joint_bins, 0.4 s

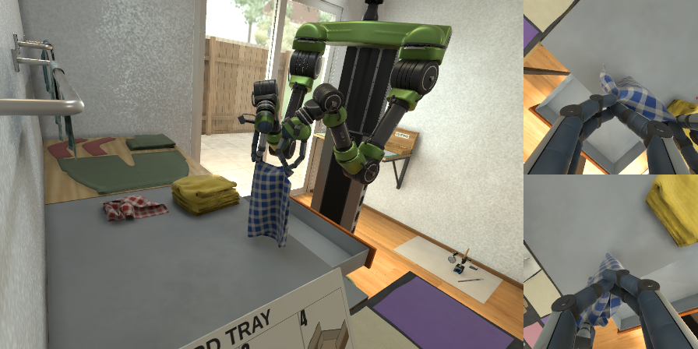R joints -10 16 126 23 -94 154, 552 -93 1107, 20 6 -98, -69 -70 -18, 0, tips 0 -4 143, 12 -3 143, -12 2 146. L joints -23 19 122 21 -102 144, 524 12 1106, 19 5 -98, 39 -92 3, 0, tips 0 8 144, 12 -1 145, -12 -1 146. Torso joints 678. Base. Camera 1254 397 1382, -78 -52 -36, -59 80 12

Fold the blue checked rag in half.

130 115 148 115 123 141 0 128 128 128 128 128 128 128 128 128 122 125 132 139 124 122 0 128 128 128 128 128 128 128 128 128 128 128 128 128
